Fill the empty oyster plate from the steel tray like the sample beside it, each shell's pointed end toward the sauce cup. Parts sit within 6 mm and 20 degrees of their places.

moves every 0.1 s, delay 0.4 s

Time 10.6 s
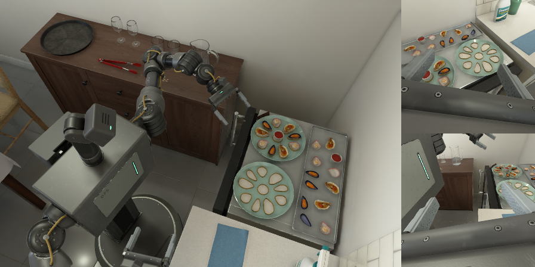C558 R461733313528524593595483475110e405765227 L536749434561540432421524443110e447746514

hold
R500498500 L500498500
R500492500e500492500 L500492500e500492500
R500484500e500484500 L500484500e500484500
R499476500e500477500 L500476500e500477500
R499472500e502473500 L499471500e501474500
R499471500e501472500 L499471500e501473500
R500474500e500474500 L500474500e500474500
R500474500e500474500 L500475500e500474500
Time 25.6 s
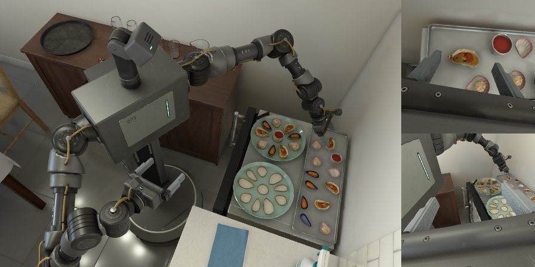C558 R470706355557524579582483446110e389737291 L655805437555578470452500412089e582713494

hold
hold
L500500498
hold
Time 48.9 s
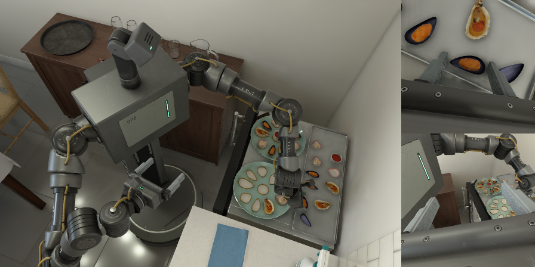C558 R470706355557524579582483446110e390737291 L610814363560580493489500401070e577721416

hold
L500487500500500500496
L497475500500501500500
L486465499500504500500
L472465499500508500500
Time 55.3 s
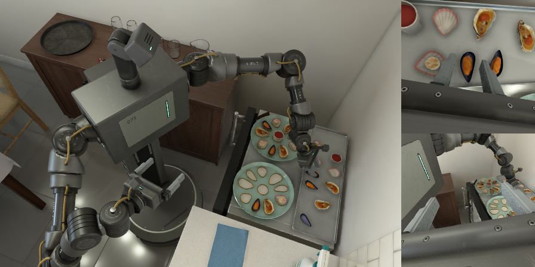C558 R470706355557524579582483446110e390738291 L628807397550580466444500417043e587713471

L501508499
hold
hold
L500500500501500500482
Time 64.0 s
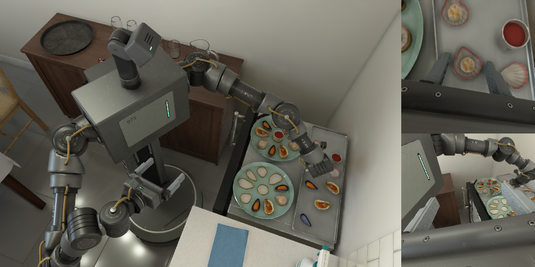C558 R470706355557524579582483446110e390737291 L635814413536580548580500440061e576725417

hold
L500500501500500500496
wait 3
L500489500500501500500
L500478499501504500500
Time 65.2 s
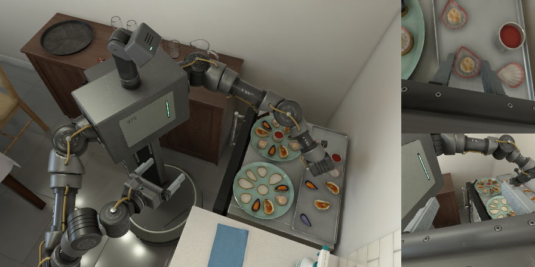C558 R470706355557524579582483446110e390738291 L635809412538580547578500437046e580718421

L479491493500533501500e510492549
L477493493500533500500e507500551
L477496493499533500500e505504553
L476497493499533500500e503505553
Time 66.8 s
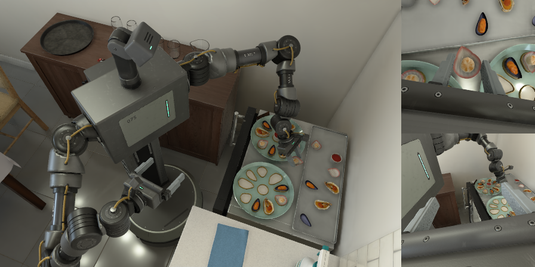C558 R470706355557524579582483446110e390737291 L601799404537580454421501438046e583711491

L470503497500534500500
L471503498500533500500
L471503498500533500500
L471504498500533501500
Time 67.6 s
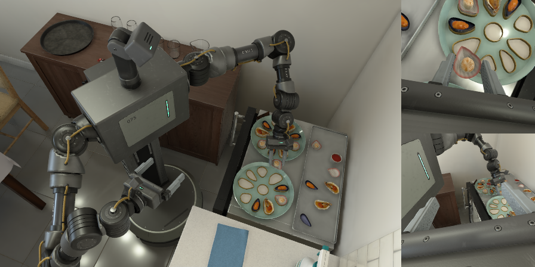C558 R470706355557524579582483446110e390737291 L578801402486580442403500523046e581712495

hold
L499500500
hold
hold
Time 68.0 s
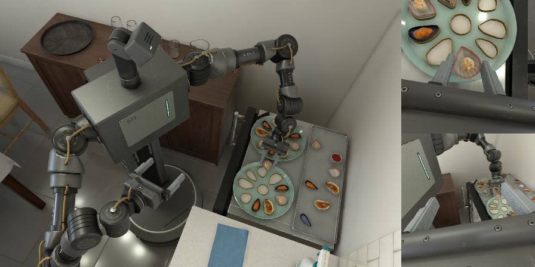C558 R470706355557524579582483446110e390737291 L569803402466580450417500556046e583712489

L497513497
L495525494
L495528495
L498519498
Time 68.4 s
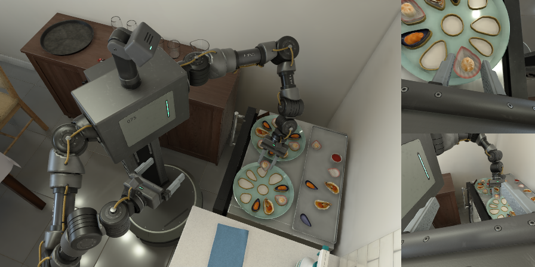C558 R470706355557524579582483446110e390737291 L569803402466580450418500557046e584712489

L500510500
L500505501500500500510
L500502500500500500508
hold
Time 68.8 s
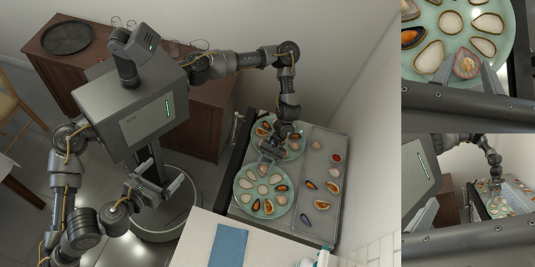C558 R470706354557524579582483446110e390737291 L568812401466580450418500557046e585716484

L500500500
hold
hold
hold
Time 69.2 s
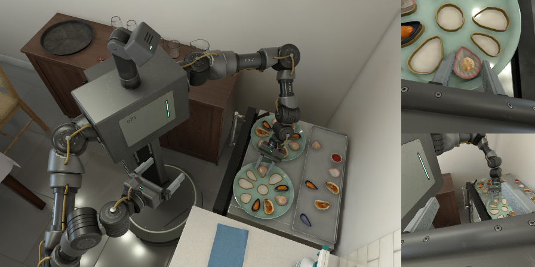C558 R470706355557524579582483446110e390737291 L568813401466580450418500557053e585717483

L500487500500499500500
L503474500500496500503
L517463501500488500500
L533464504500480500505
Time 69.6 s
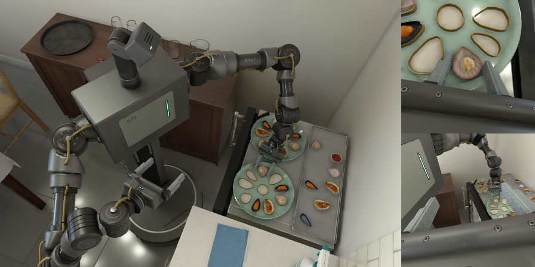C558 R470706355557524579582483446110e390737291 L568813401466580450418500557054e585717483

L551474508500475500500
L563487511499473500503
L571496512499471500500e496496512
L573500513499471500500
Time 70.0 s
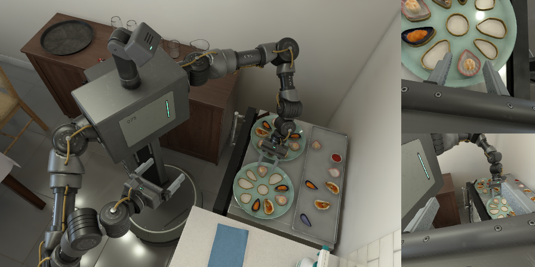C558 R470706355557523579582483446110e390737291 L574801401473580446410500544059e583712491

L572500512499471500500
L570502514499471499500
L570503514500471499500
L572504515500471499500
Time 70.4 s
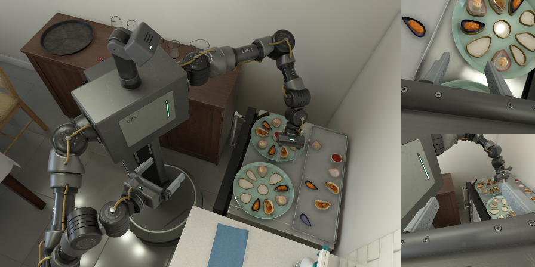C558 R470706355557524579582483446110e390738291 L603798406497579439400499504062e581711497

L571506514500471499500
L570509514499471499500
L564512513499473499500
L555514512500476499500e508510470
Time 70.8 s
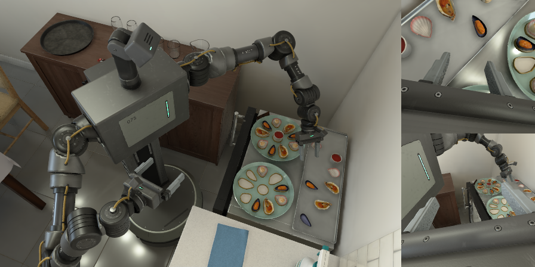C558 R470706355557524579582483446110e390737291 L631799411521579442406499466062e582712494

L534511508500485499500e506507478
hold
hold
hold
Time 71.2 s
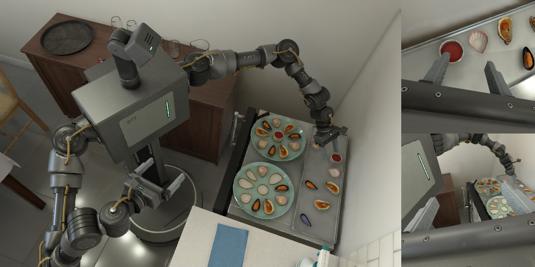C558 R470706355557524579582483446110e390737291 L652803415538578450421499439062e585716484

hold
hold
hold
L500501499
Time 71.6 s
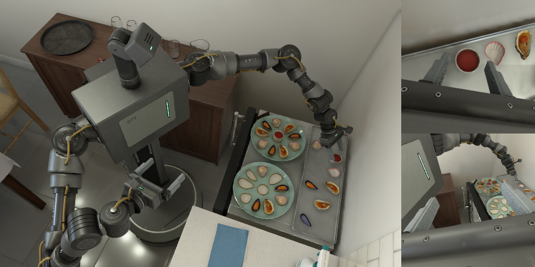C558 R470706355557524579582483446110e390737291 L656804415541578452425500434062e585716482

hold
hold
hold
L502508497
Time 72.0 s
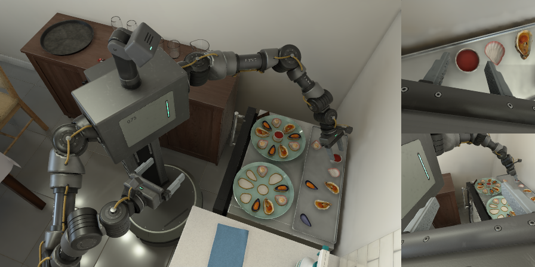C558 R470706355557524579582483446110e390737291 L656804415541578452425500434062e585716482

L505515494501499500500
L505518493
L504514495
hold
L500502500
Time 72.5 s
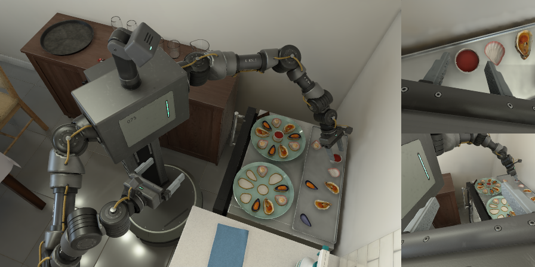C558 R470706355557524579582483446110e390737291 L656806415541578452425500434062e586718479

hold
L500500500500500500483
hold
hold
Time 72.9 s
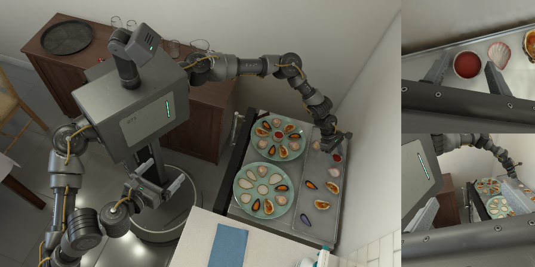C558 R470706355557524579582483446110e390737291 L658811413541578453425500434062e586721476

hold
hold
hold
L499499500500500500496
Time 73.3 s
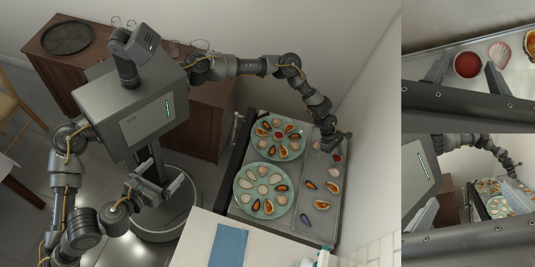C558 R470706355557524579582483446110e390737291 L658811413541578453425500434055e586721475

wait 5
L500499501
L500498501
hold
L500499500
hold
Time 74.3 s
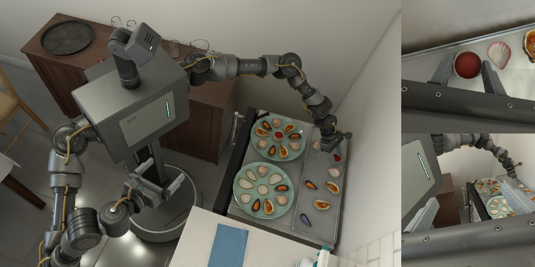C558 R470706355557524579582483446110e390737291 L657811413541578453425500434048e586721476

hold
L500488500
L498476499
L489466496
L475465491
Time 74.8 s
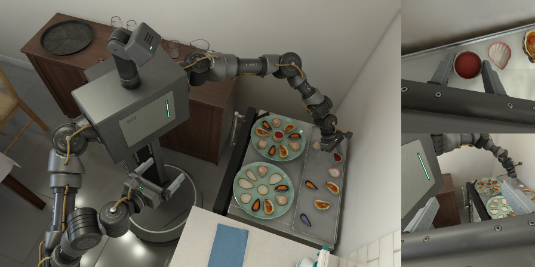C558 R470706355557524579582483446110e390737291 L658811413541578453425500434048e586721476

L461472485
L450483480
L445494477499501500500
L444499477
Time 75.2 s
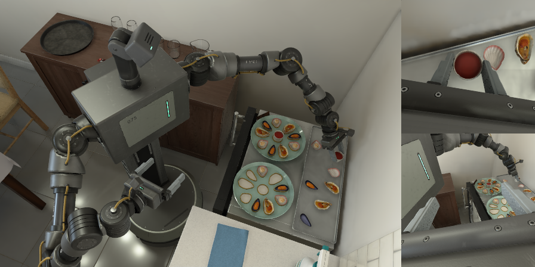C558 R470706355557524579582483446110e390737291 L655802412542578453425500434048e585714482

L443501477e500497501
L443500477
L443500477
L443501477
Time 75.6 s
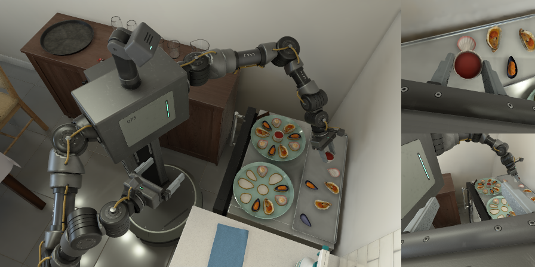C558 R470706355557524579582483446110e390737291 L633796404542578453425500434048e584712489

L443502477
L443502477
L444502478e507500464
L444502478e509500456
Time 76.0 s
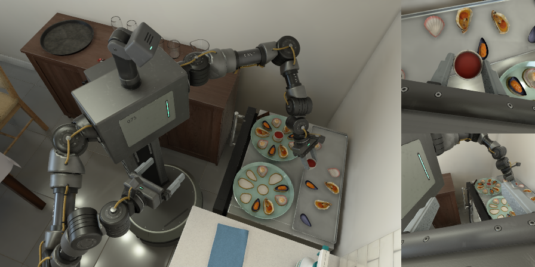C558 R470706355557524579582483446110e390737291 L611796396542578453425500434048e585712486

L444502477e508501446
L444505478e505504436
L448506479e501502428
L455508482e496503428
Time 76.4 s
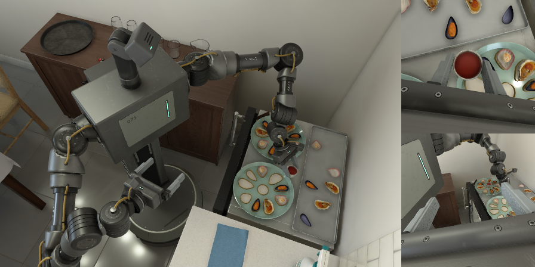C558 R470706355557524579582483446110e390737291 L592797389542578452425500434048e587712473

L472505488e494502450
hold
hold
hold
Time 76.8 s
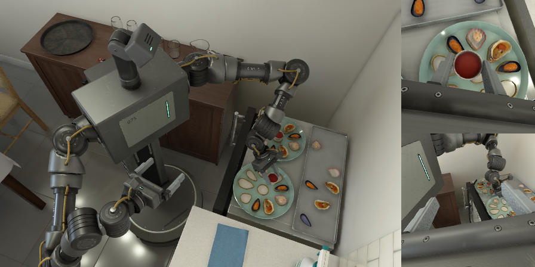C558 R470706355557524579582483446110e390737291 L571799381541578452424500434048e587714447

hold
hold
hold
L499500499
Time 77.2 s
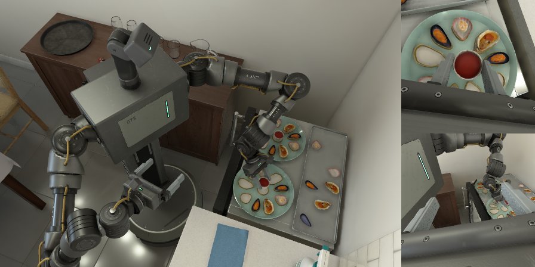C558 R470706355557524579582483446110e390737291 L566800379541578453425500434048e586714441

L499500499
hold
hold
hold
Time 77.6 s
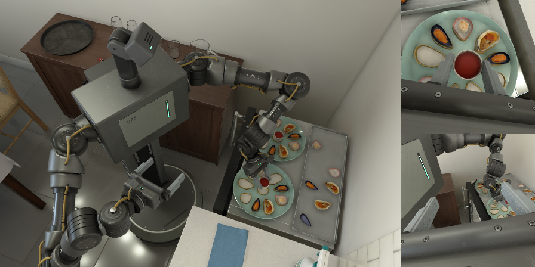C558 R470706354557523579582483446110e390737291 L566800379541578453425500434048e586714441

L502513497
L505525495
L505527497
L504519499500500500500
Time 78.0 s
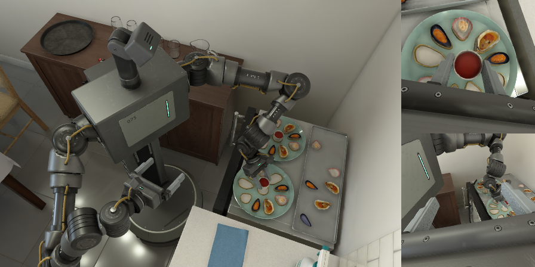C558 R470706355557524579582483446110e390737291 L566800379541578453425500434048e586714441

L501510500
L499504500500500500510
L499501500500500500508
hold
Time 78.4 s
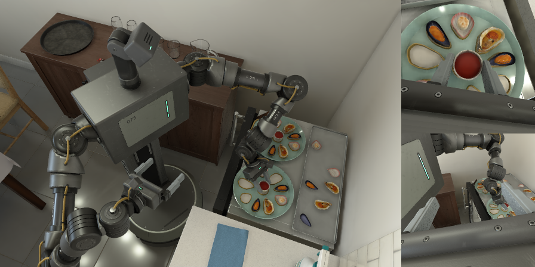C558 R470706355557524579582483446110e390737291 L567809377541578453425500434048e586722445

hold
hold
hold
hold
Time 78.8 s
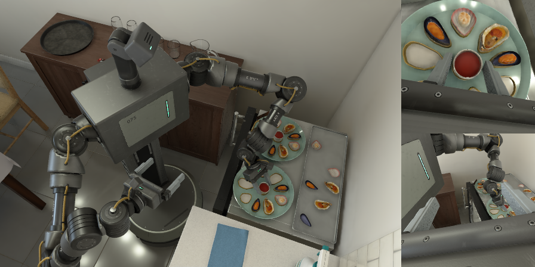C558 R470706355557523579582483446110e390737291 L567810377541578453425500434057e586723446

hold
hold
L500500501
hold
hold
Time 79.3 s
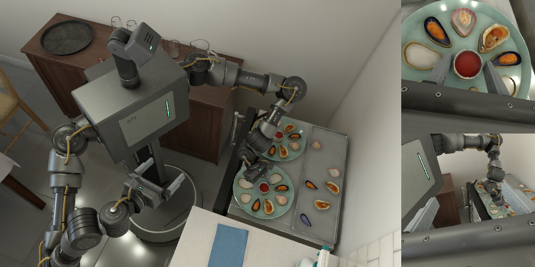C558 R470706355557524579582483446110e390737291 L567810377541578453425500434056e586723446

hold
L500489500
L501478501
L509468501
L520467503501500500491e506471514
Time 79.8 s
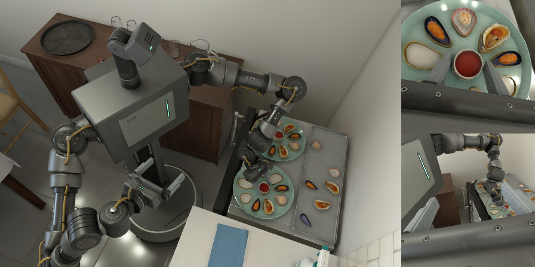C558 R470706355557524579582483446110e390737291 L567810378541578453425500434056e586723446

L535473505e505477533
L545483507501500501487e504485544
L553492509e501493548
L554498509
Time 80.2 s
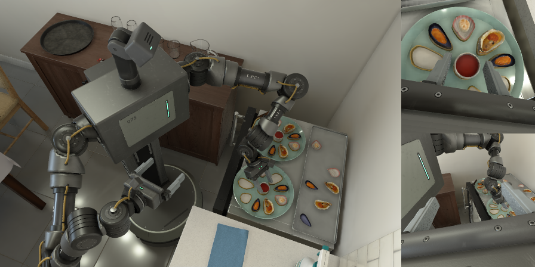C558 R470706354557523579582483446110e390737291 L571799378541578453425500434056e587715448

L555504508500500500500
L552508508
L551514508501500500500
L549519508
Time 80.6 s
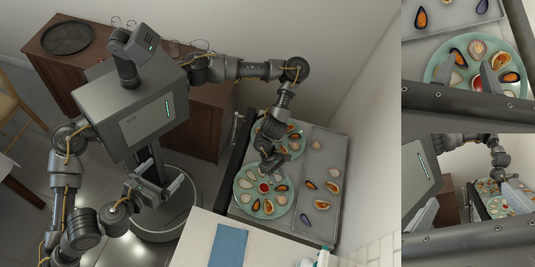C558 R470706355557524579582483446110e390737291 L590795381541579454425500434043e588711464

L542525506
L534526505500500501500
L519519503
L507508502500500500500
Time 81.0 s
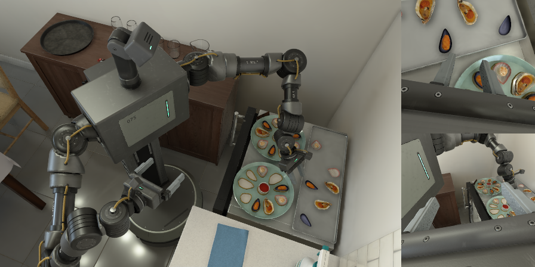C558 R470706355557524579582483446110e389737291 L610800383540580455425501434043e587713470

hold
L499499500
hold
L501505498
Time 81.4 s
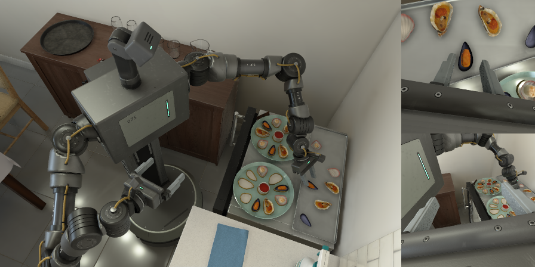C558 R470706355557524579582483446110e389737291 L619807384539580455425500434043e587717469

L503513496
L504518495e501506486
L504516496e501505487
L503509497e500504493
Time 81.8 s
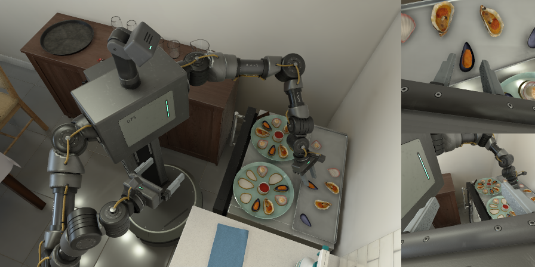C558 R470706355557524579582483446110e389737291 L619807384540580455425500434043e587717469

L500504499
hold
hold
L500500500500500500482
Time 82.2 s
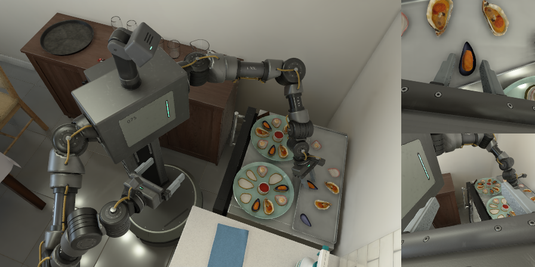C558 R470706354557524579582483446110e390737291 L621813382540580455425500434043e587719464

hold
hold
hold
hold
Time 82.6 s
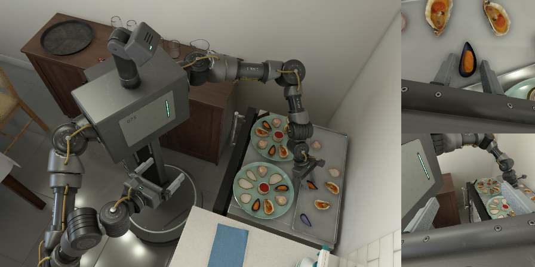C558 R470706355557524579582483446110e390737291 L620814382540580455425500434043e587720464

hold
L500500500500500500496
hold
hold
L499489500
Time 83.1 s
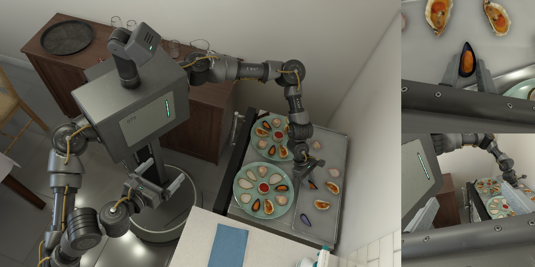C558 R470706355557524579582483446110e390737291 L621814382540580455425500434028e587720464

L498478500
L490467501500502500500
L478465504500504500500
L464471508500505500500
L453482511500506500500
L446493512500506501500
L445498512500506501500e498498515
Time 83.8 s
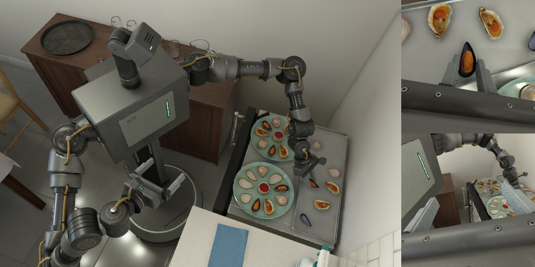C558 R470706355557524579582483446110e390737291 L618805383539580454424500435028e587715469

L444501512500506501500
L444501511500506500500
L444502512500506500500
L444503512500506500500
